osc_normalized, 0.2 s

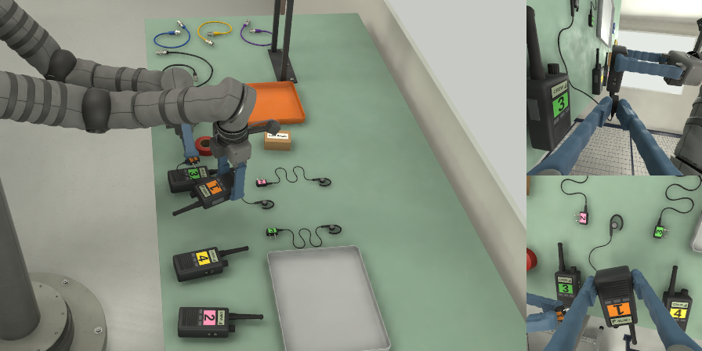R 621 -275 905, 2 12 -99, 27 -96 -10, 54. L 547 -172 906, 2 -99 -11, -6 -11 99, 8. Camera 403 -1321 1911, 20 71 -68, 97 -22 6

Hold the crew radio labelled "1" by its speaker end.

[0.000, 0.000, 0.000, 0.000, 0.000, 0.000, 0.29, 0.015, -0.121, -0.018, 0.005, -0.005, -0.011, 1.00]
